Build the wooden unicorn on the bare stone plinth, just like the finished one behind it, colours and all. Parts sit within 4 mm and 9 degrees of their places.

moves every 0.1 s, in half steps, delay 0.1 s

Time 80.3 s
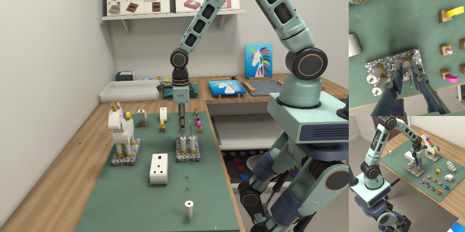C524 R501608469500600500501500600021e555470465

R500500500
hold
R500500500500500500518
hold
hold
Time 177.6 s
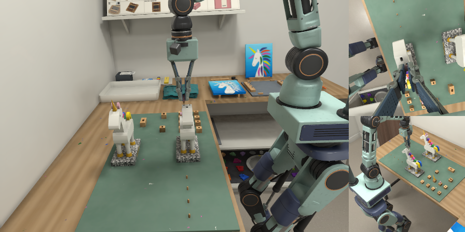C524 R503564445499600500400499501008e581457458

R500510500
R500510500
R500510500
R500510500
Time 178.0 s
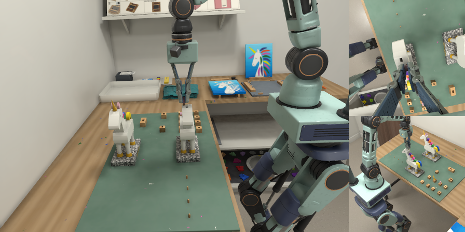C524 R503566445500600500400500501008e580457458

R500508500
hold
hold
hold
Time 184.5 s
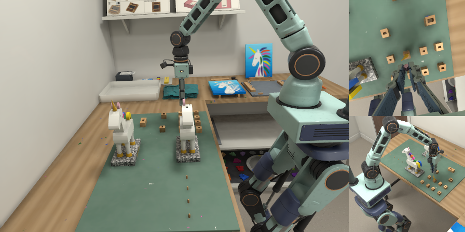C524 R503591506499600501501499600011e562467474

R507446416
R507446414
R507446410
R506448412
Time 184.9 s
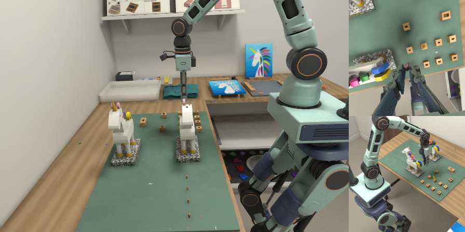C524 R505579487499600501501499600011e573460464

R506446412499500498500
R508446412
R507448410
R508452412
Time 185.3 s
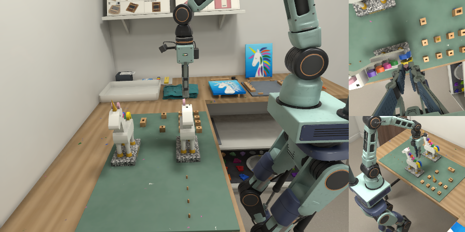C524 R506569470499600501501499600011e582457458

R506454412
R507460414
R505468421
R504482437
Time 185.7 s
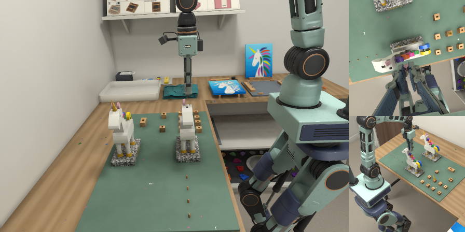C524 R508559450500600501501499600011e588455455

R504500454
R503512467
R501520485
R500520496
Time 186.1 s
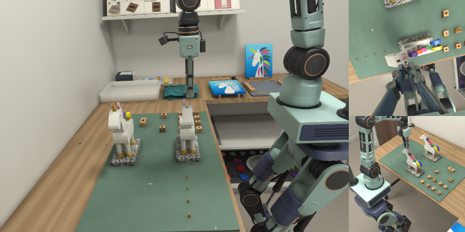C524 R508562445500600500501500600011e587455454

R500512500
hold
hold
R500502500
R500506500503500501500
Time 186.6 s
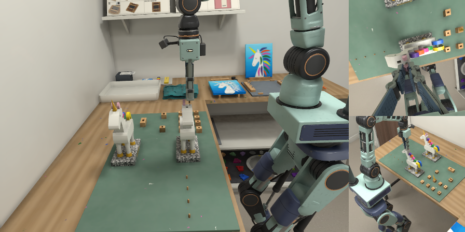C524 R508563445500600500501500600011e587455454

R499508498504502500500
R499510498
R500510500
R501510502
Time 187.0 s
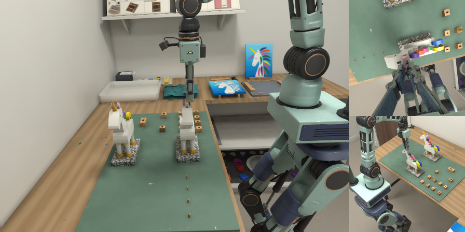C524 R508565444500600502502498600011e586456453

R501510502
R500510500
R500508500
hold
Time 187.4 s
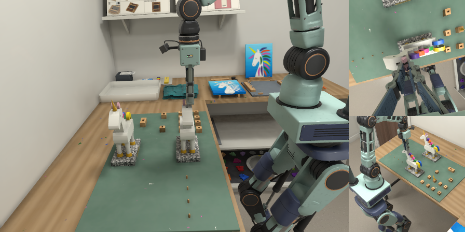C524 R508567445500600502502498600011e585456453

hold
R500500500500500500510
hold
hold
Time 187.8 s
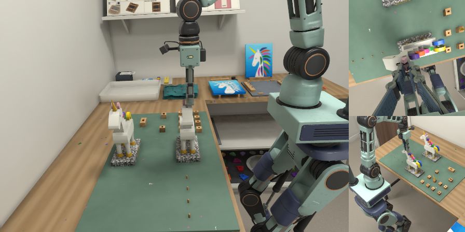C524 R508567445500600502502498600020e585456453

hold
hold
R500490500
R498476501
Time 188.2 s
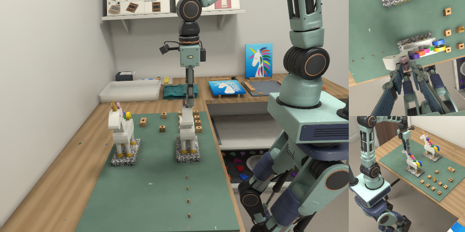C524 R508567445500600502502498600022e585456453

R498464507500504500500
R499462515500508500500
R498472524500516500500
R495484534500522500500
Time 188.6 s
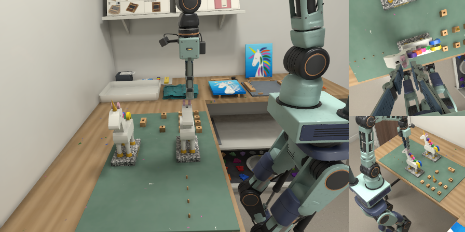C524 R508559448499600502508498600022e588455454

R495496544500530500500
R494508553500536500500
R493520562500542500500
R492528569500544500500
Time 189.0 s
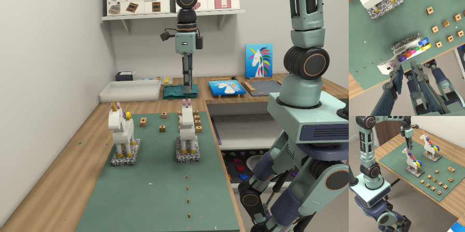C524 R507561459500600502533498594022e587455456

R492536571500546500500
R492540569498546501500
R494542570500546500500
R492544571500546500500
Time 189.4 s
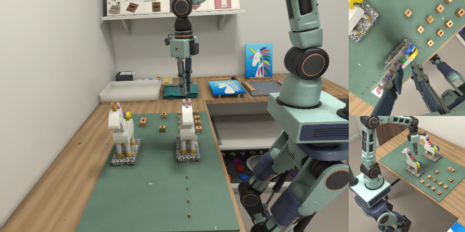C524 R505569474501600501564499577022e580457458

R492546569501546502500
R492548571501546502500
R492548571501546502500
R490550572501548502500
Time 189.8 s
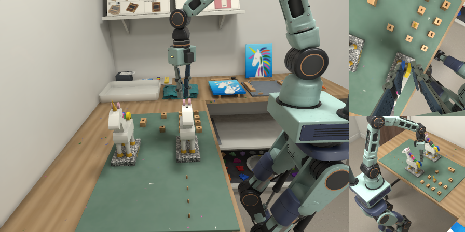C524 R503579489500600500586500551022e571461462

R492550569501546502500
R492554571500546500500
R491554567500544500500
R494558564503542501500
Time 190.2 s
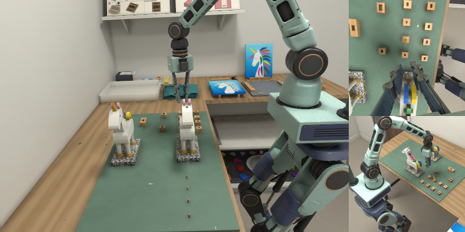C524 R502589503501600499597500522022e560468468

R495558551503534501500
R497552533501522502500
R496552518501512502500
R500554506
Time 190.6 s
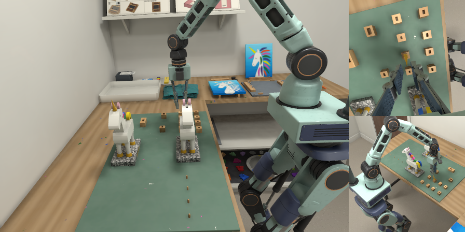C524 R501603513500600499600500499022e551474473

R500556500
R499558498
R499552498
R500538500
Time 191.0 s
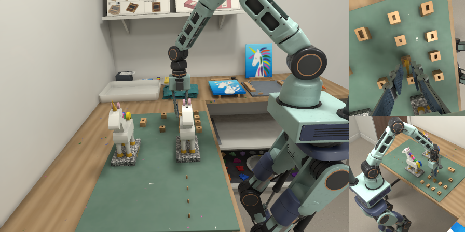C524 R500615513500600500600500499022e546480476

R502520499
R500506500
hold
hold
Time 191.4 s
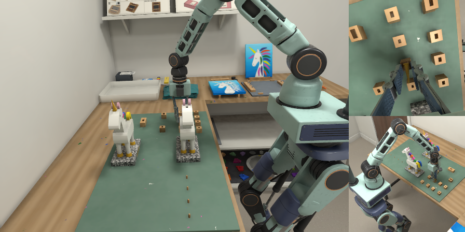C524 R501617513500600500600500499022e545482476

R500500500500500500486
hold
hold
hold
hold
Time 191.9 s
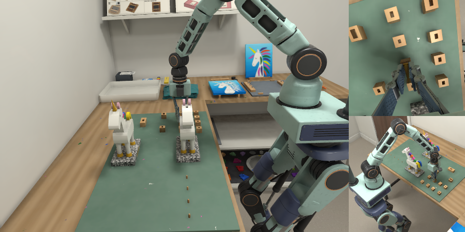C524 R501617513500600500600500499012e545482476

hold
R500496500
R500482500500500500504
R499468498
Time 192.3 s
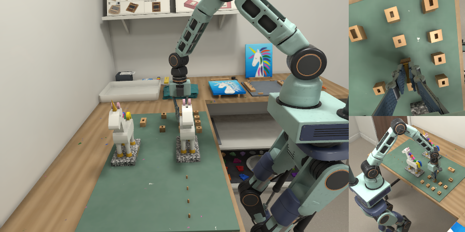C524 R501617513500600500600500499012e546481476

R501458491
R502450482
R502442465
R503434450
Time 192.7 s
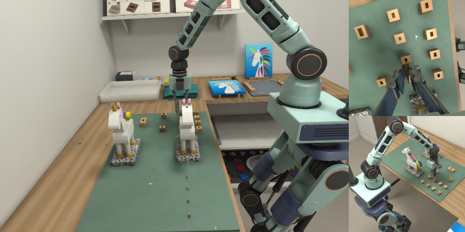C524 R501607510499600500600501499012e551474471

R504430437
R505428428
R505428421
R506430419
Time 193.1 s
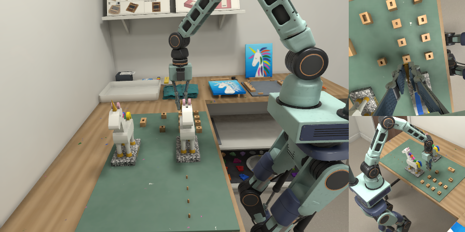C524 R502592496499600500600501499012e563465461

R504434419
R504434419501500497500
R505432417
R505432415
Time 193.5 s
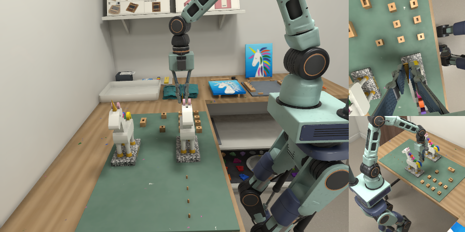C524 R503575476500600501600500499012e575459454

R505438417
R505440417
R504446419
R503452422
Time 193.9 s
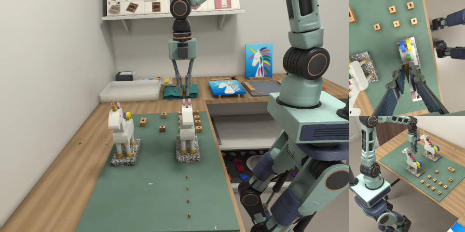C524 R504562458500600501600500499012e584456452

R503464428500500500500
R504476437
R503492445
R501506457
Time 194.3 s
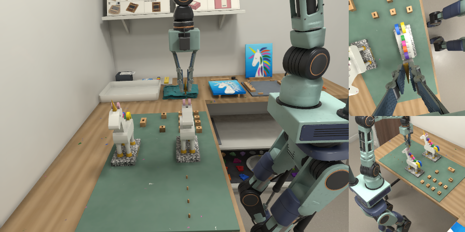C524 R505556444500600501600500499012e587456450

R501522470
R502530482
R501532491
R499526498
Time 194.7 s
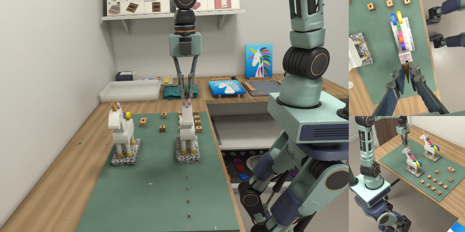C524 R505561439500600501600500499012e584456449

R500514500
hold
hold
R500502500
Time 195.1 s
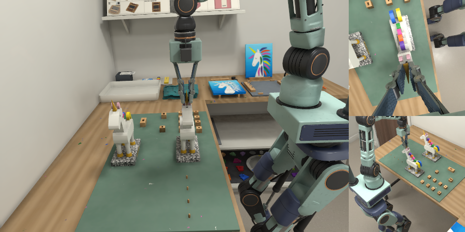C524 R505563439500600501600500499012e584456448

R500506500
R500510500500502500500
R500510500
R500510500
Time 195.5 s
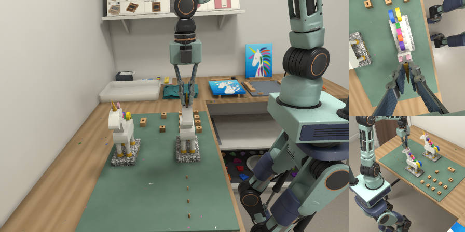C524 R505565439500600501600500498012e583457448

R499512503
R499512503
R501512502
R500510500
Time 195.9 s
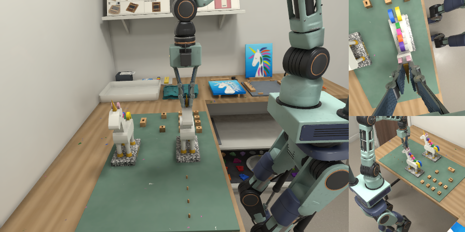C524 R505568439500600501600500498012e582457448

hold
hold
R501500502500500500510
hold
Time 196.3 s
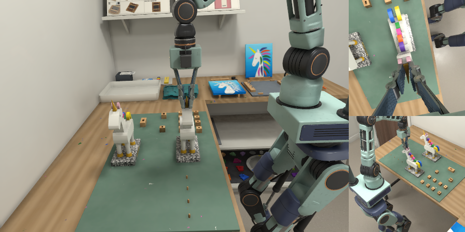C524 R505568439500600501600500498015e582457448

R500500500
hold
hold
R500492500
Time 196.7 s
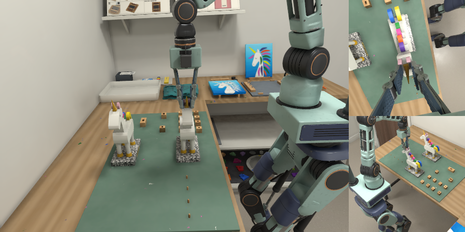C524 R505568439500600501600500498022e582457448

R500480500
R500454500
R500428500
R500438500
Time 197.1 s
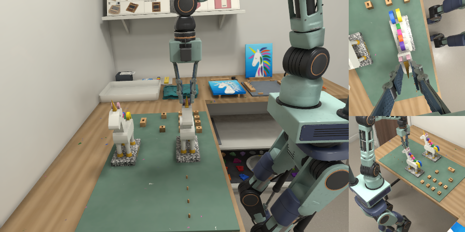C524 R505559439500600501600500498022e586456449

R502472499
R499496498502500499500
hold
R500500500500500500540
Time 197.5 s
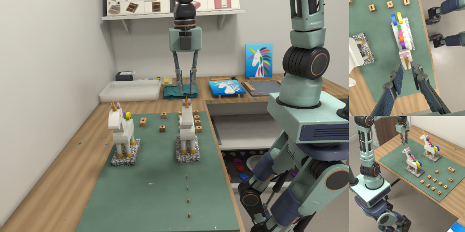C524 R505555439500600502600500498022e587456450

R505478502500500500540
R511446502500500500540
R529432504500500500540
R552442508500500500540
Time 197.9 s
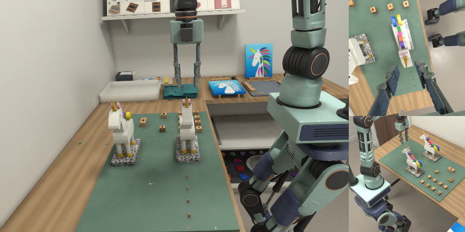C524 R510544440500600501600501498062e592454452

R574460511500500500531
R590474513
R591486515
R577496512
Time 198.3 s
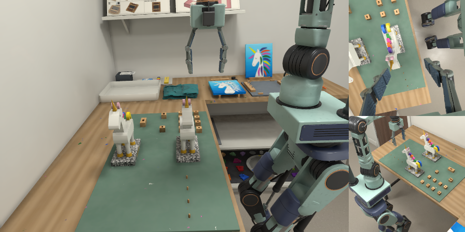C524 R526539442499600501600501498085e611453460

R548502508
R518502504
hold
hold
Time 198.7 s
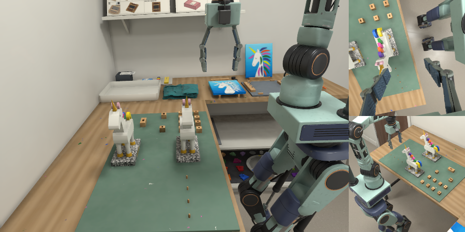C524 R532540444499600502600501498085e617454462

hold
hold
hold
hold
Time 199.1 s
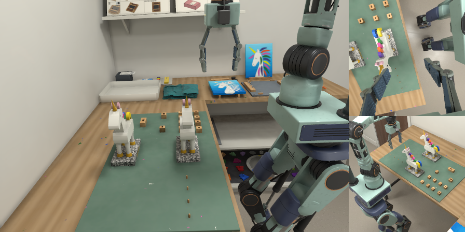C524 R532540444500600502600500498085e616454462

hold
hold
hold
hold
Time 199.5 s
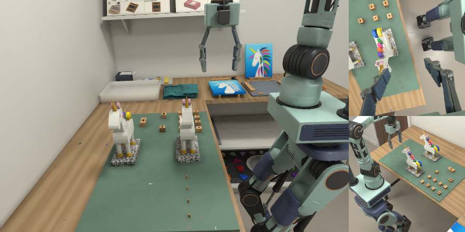C524 R532540444500600502600500498085e616454462

done
